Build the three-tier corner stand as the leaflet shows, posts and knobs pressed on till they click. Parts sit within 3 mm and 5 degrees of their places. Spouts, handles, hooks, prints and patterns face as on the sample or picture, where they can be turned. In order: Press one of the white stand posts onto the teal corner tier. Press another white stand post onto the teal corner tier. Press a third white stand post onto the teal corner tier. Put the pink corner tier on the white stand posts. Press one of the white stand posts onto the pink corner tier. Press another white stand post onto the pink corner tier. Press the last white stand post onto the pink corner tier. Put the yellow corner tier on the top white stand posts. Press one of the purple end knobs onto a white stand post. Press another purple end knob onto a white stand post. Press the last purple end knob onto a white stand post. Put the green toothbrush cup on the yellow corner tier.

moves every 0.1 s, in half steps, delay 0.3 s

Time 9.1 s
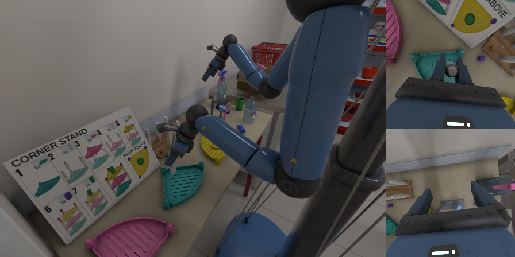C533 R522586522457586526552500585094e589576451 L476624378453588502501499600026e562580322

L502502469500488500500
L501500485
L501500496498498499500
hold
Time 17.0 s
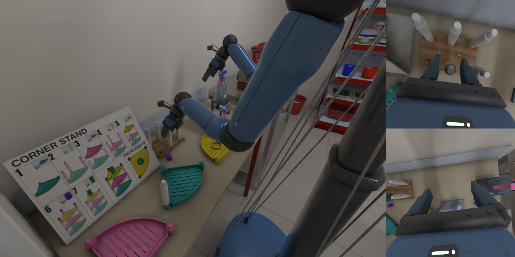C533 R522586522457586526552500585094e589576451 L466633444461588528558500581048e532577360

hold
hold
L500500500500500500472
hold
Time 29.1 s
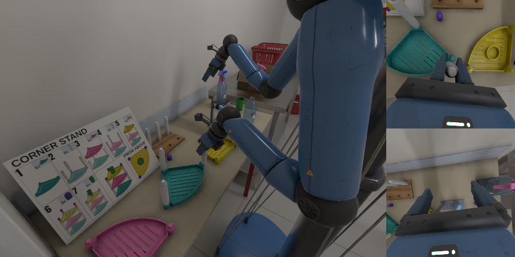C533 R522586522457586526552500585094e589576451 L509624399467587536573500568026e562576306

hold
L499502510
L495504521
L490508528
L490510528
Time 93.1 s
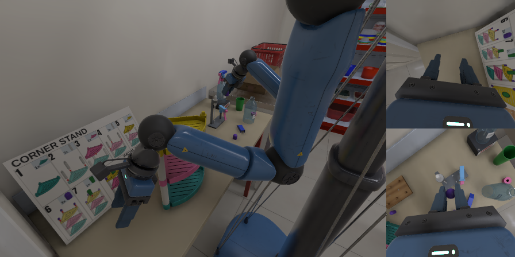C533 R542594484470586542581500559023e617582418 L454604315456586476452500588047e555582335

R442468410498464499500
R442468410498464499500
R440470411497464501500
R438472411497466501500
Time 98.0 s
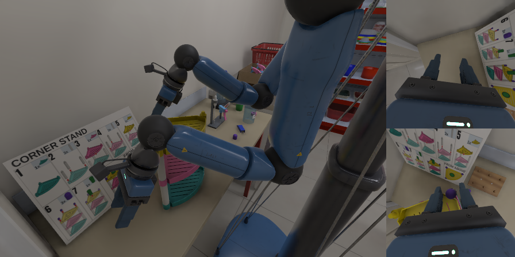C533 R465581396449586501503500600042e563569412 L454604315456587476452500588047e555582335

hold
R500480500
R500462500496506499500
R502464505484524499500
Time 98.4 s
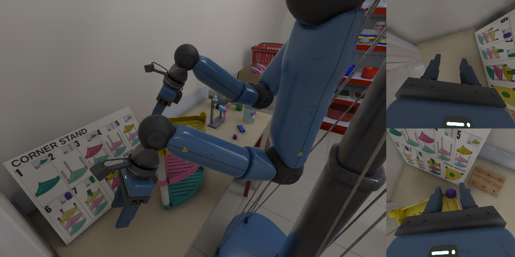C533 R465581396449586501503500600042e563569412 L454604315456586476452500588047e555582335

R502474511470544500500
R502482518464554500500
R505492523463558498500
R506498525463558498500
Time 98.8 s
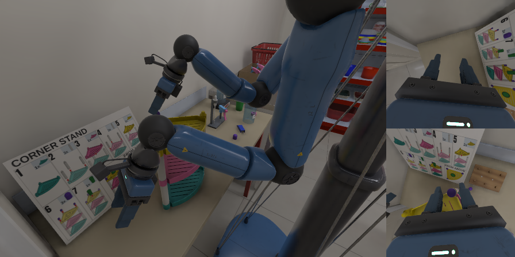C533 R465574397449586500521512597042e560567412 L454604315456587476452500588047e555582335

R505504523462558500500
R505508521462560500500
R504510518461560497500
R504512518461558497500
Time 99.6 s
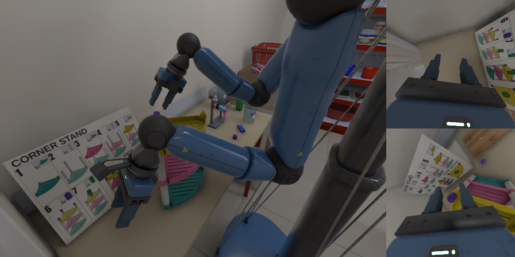C533 R467575406450586494583550524042e562569418 L454604315456587476452500588047e555582335

R502514511461558495500
R503516510461558495500
R503516510460558493500
R501516509460558493500
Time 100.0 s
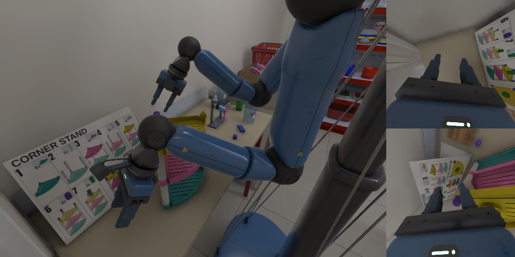C533 R467579409450586490583544465042e564570420 L454604315456586476452500588047e555582335

R501516509460558493500
R502516507461558491500
R502516507461558491500
R502518505461558491500
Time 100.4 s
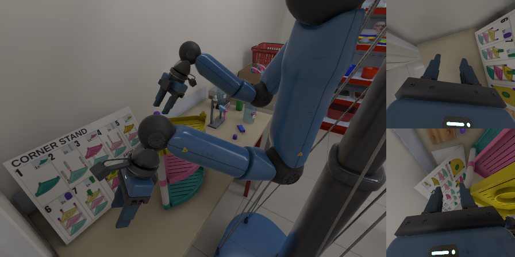C533 R468582411450586487563525426042e567572422 L454604315456587476452500588047e555582335

R502518505460556488500
R502516507460556488500
R502516505460558488500
R502518505460558488500
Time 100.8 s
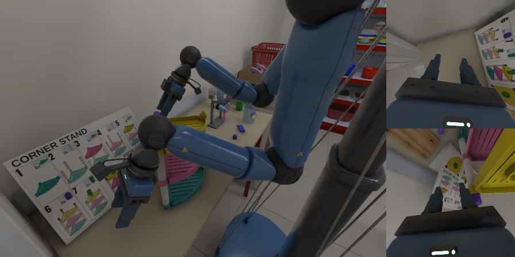C533 R468586412450585483525495403042e569573423 L454604315456586476452500588047e555582335

R501518504460556488500
R501518504460556486500
R501518503461556484500
R501518503461556484500
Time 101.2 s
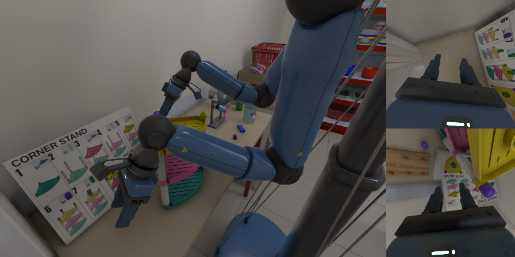C533 R468590413450584479480465409042e571574425 L454604315456587476452500588047e555582335

R501518503461556484500
R503518503459556484500
R503520503459554484500
R501520504460554482500
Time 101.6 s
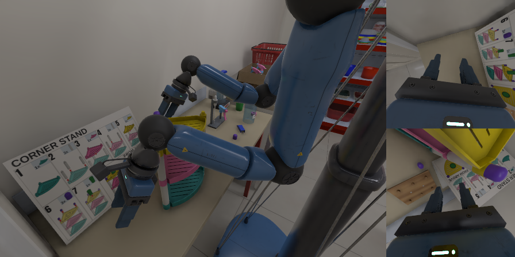C533 R468594414450583475441446440042e572575425 L454604315456587476452500588047e555582335

R501520504460556480500
R501520503460556480500
R502520501460554482500
R502522501460554480500
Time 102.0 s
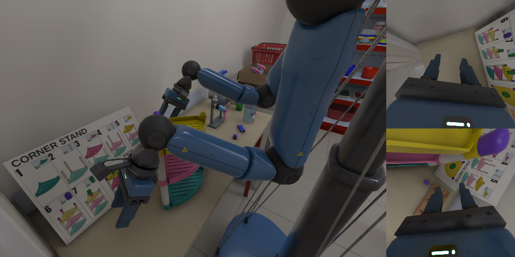C533 R469599415450582471417445488042e574575426 L454604315456586476452500588047e555582335

R501524503461554478500
R501524503461552478500
R501526503459552477500
R499530502459554477500
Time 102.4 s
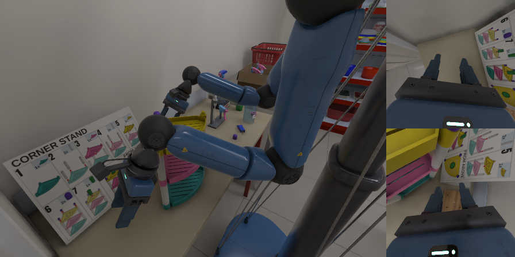C533 R469604415450580467415463539042e576576427 L454604315456586476452500588047e555582335

R501538503463550479500
R501562503475532485500
R502588505489514494500
R502590505496506499500
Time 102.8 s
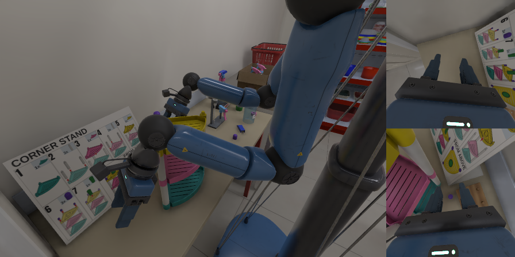C533 R469613416450578462437497578042e577576428 L454604315456586476452500588047e555582335

R501578503
R500554500
R502532501
R502514501
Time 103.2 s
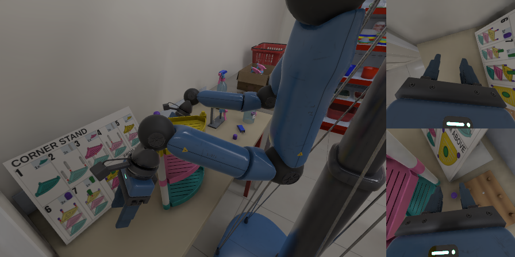C533 R469630417450578462441501580042e578577428 L454604315456586476452500588047e555582335

hold
R500500500
hold
hold
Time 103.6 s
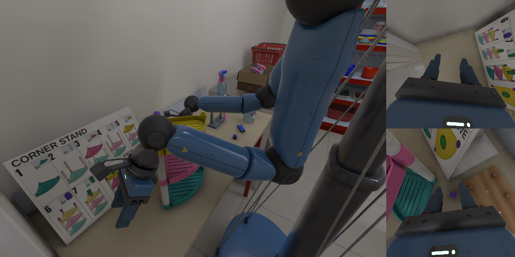C533 R469635417449578462440500580042e577577428 L454604315456586476452500588047e555582335

R500524500
R500546500
R500554500
R499552502502500501484
R500542500
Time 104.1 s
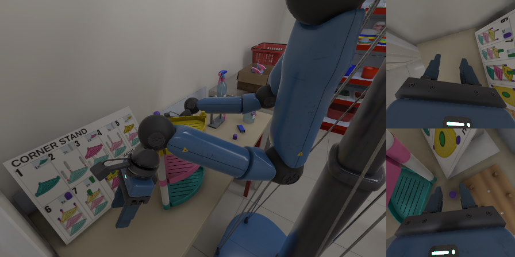C533 R469640417450578462440501580042e576576428 L454604315456586476452500588047e555582335

R500528500
R500512500
hold
R502500501
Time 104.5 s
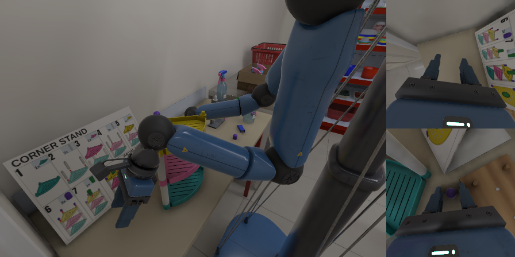C533 R469649417449578463440500580026e573575429 L454604315456586476452500588047e555582335

R502500501500500500474
hold
hold
hold
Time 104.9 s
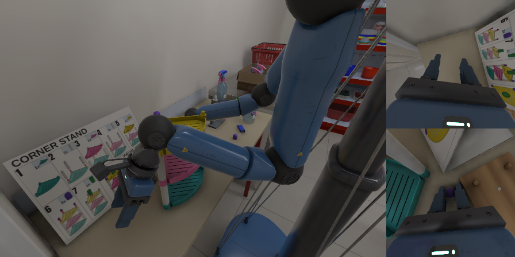C533 R469650417449578463440500580023e573575429 L454604315456586476452500588047e555582335

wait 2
R500480500
R500456500
R501434496500496500500
R502418494500494500500
R504406493498492499500
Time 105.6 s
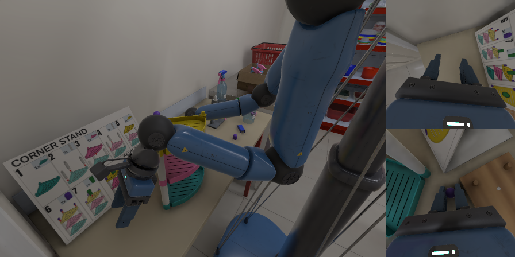C533 R469647417449578463441500580023e575575428 L454604315456587476452500588047e555582335

R505398491498488499500
R508396490500486500500
R508394490500486500500
R508394490500486500500
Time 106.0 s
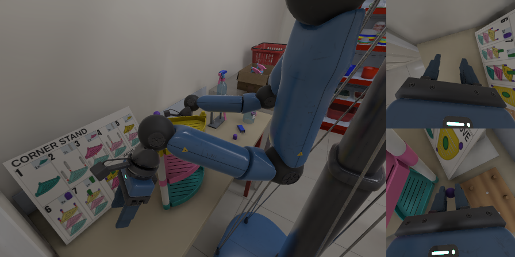C533 R470628416451578460437500577023e578577428 L454604315456586476452500588047e555582335

R506394487500486500500
R507394486498484499500
R508396482499484497500
R510398472501482498500
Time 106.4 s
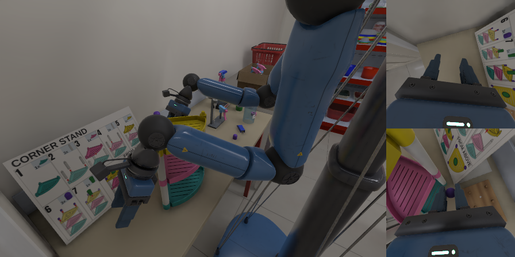C533 R472604413455578456429499570023e575575429 L454604315456586476452500588047e555582335

R510404459500480500500
R509412442498478499500
R508426427498476499500
R503452410500476500500
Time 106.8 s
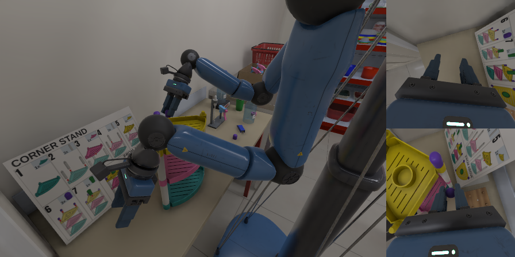C533 R474582408462578451421500561023e566571429 L454604316456586476452500588047e555582335

R496478401500478500500
R490498395500480500500
R486510398499480502500
R489514409497484501500
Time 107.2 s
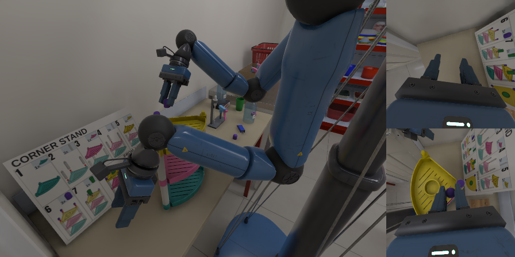C533 R475568391471578445411500546023e558567423 L454604315456586476452500588047e555582335

R489514427498488499500
R492510449500490500500
R496506469
R498502487
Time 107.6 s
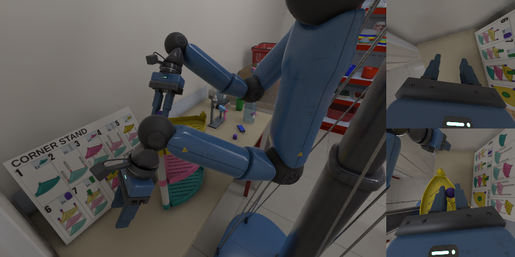C533 R473570370479578441406500533023e554563415 L454604315456587476452500588047e555582335

R501500498
hold
hold
R500500500500498500500
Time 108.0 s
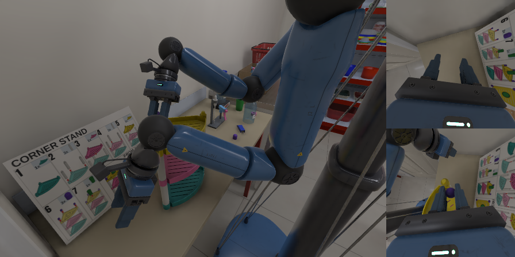C533 R472572363481578440405500530023e553562413 L454604315456587476452500588047e555582335

hold
R500498500500500500500
hold
R501500496
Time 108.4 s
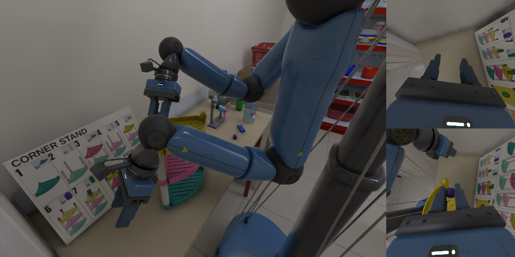C533 R472572364481578440404500530023e553562413 L454604315456586476452500588047e555582335

R502502482
R505504468
R506508458
R505512455497500501500
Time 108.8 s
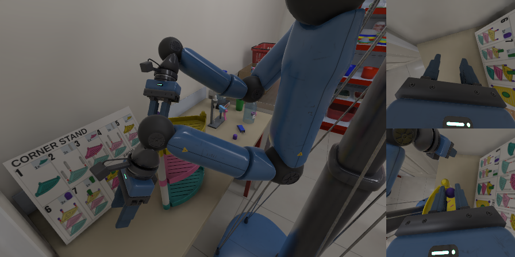C533 R472572362481578440405500530023e553562412 L454604316456586476452500588047e555582335

R503512467
R503512480
R503512491
R501510498
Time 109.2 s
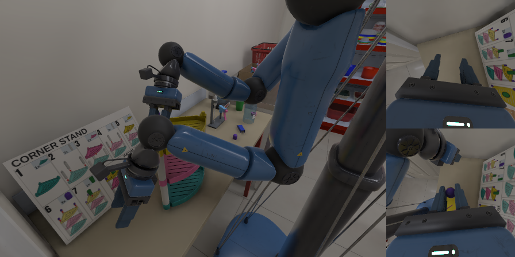C533 R473574353481577439405500530023e554562409 L454604315456587476452500588047e555582335

R500512500
R500518500
R501520498
R500520500
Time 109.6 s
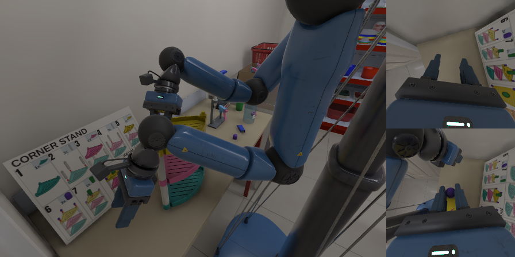C533 R473577352481577439405500530023e555563408 L454604316456586476452500588047e555582335

R500516500
R502518501
R500524500
R500530500
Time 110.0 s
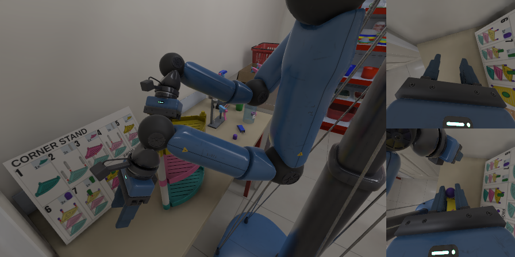C533 R473580352481577439404500530023e556564409 L454604315456586476452500588047e555582335

R500532500
hold
hold
R500516500503500497510
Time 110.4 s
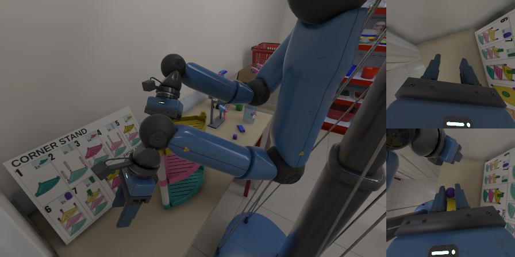C533 R473580352480576438404499530023e556564409 L455604316456586476452500588047e555582335

R500506500503500497519
R500502500
hold
hold
hold
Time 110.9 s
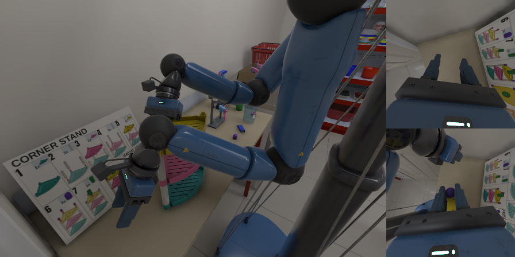C533 R473581352481577439404500530034e556564409 L454604315456587476452500588047e555582335

hold
hold
R498500499
hold
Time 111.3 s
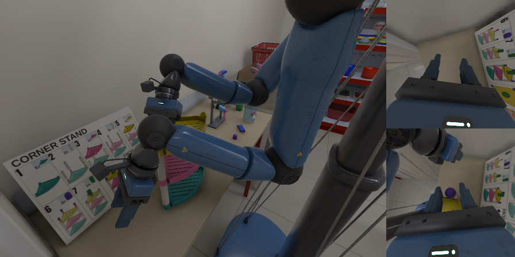C533 R474580352481577439404500530042e556564409 L454604315456586476452500588047e555582335

hold
hold
R502478501
R503458503
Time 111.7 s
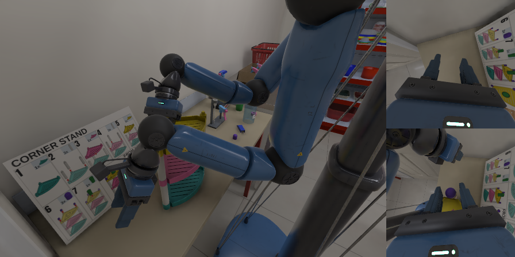C533 R473580352481577439404500530042e556564409 L454604315456587476452500588047e555582335

R518454517500502500500
R536462531501504498500
R557474549501504498500
R574484561500504500500
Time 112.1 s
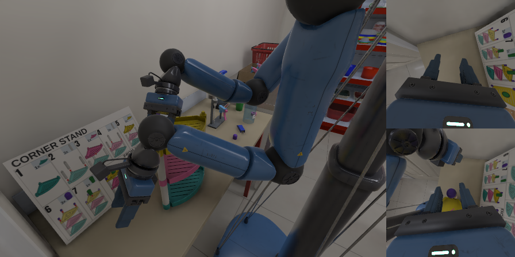C533 R475573353480577439405499530042e556563409 L454604315456587476452500588047e555582335

R582496564500506500500
R585506565501508498500
R586512563503510499500
R582516562503514497500
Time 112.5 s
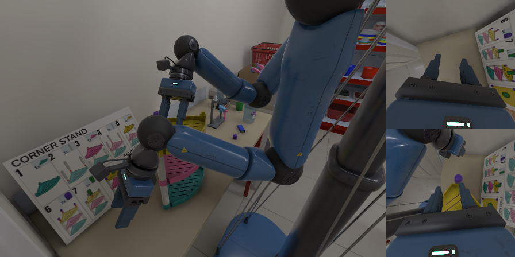C533 R490569366478577440406500534042e566571415 L454604315456587476452500588047e555582335

R582520562503516497500
R582524564503518497500
R577530567503522497500
R573536570504526495500
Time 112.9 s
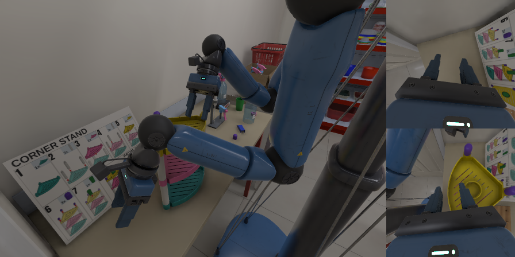C533 R506572378473578443409500542042e584579421 L454604315456587476452500588047e555582335

R568542572502528494500
R561550574503530497500
R554554576503534497500
R550556576503540497500
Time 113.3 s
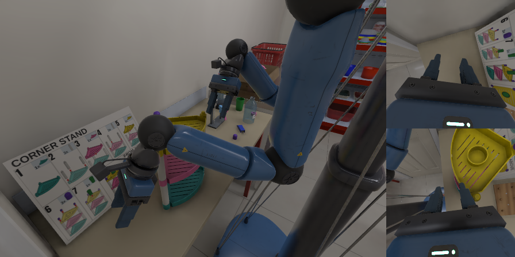C533 R522578393466580450418501558042e607582424 L454604315456587476452500588047e555582335

R545558579503542497500
R544560581503544499500
R542560580503546499500
R540560581503548497500
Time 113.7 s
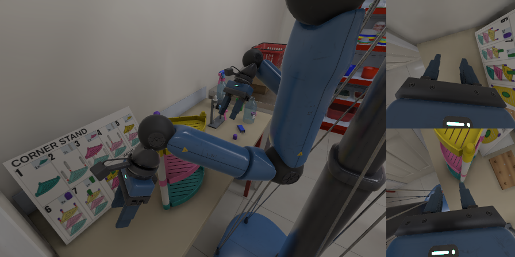C533 R534590410456581462437502578042e632579419 L454604315456587476452500588047e555582335

R538562581503552497500
R537564583503552499500
R535566582503552499500
R534570579503552499500
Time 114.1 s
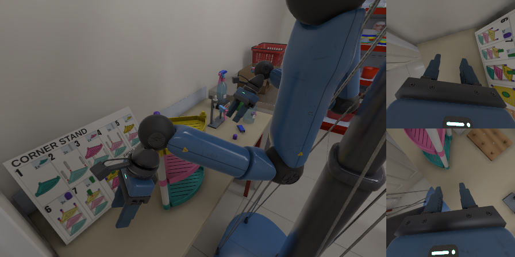C533 R543603428447582481468502595042e646572406 L454604315456586476452500588047e555582335

R531574576503550499500
R527574575503548499500
R525570563502540501500
R520562551502530501500
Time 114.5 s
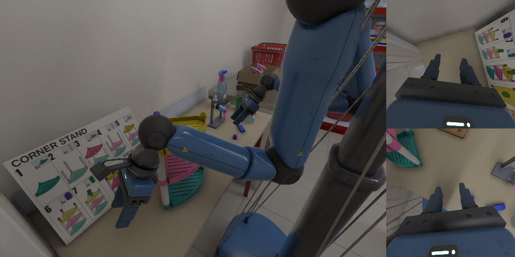C533 R550618445444583503507501600042e646569394 L454604315456586476452500588047e555582335

R513544536501522498500
R507528522501514498500
hold
R501504503
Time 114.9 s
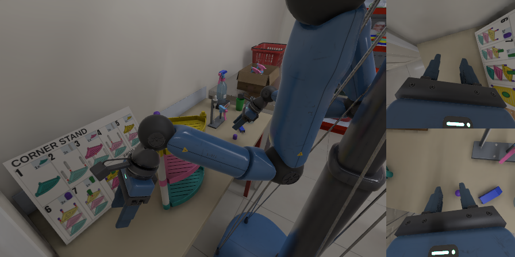C533 R555633459447583519535501594042e641570391 L454604315456587476452500588047e555582335

hold
hold
hold
R502524501
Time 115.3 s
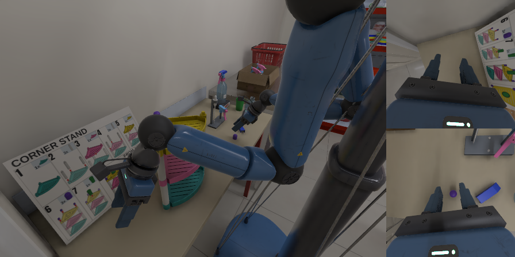C533 R556635460448583521537500593042e640570391 L454604315456586476452500588047e555582335

R504548501
R504554501
R502552501500500500484
R500542500
R500528500
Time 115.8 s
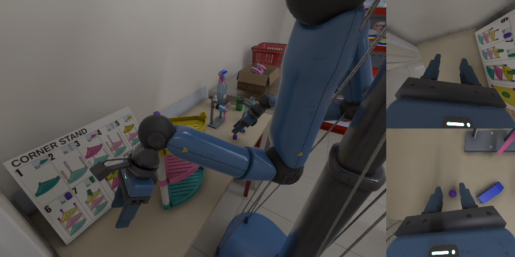C533 R556643460448583521537500593042e638571392 L454604315456586476452500588047e555582335

R500514500
hold
hold
R500498500500500500474
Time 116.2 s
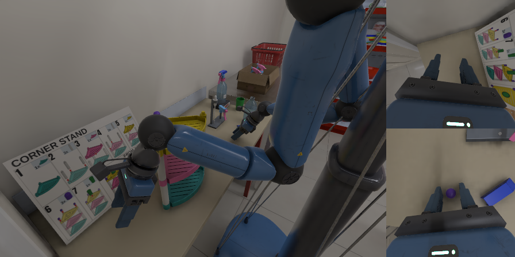C533 R556650460448583521537500593028e637572393 L454604315456586476452500588047e555582335

hold
hold
hold
R500480500
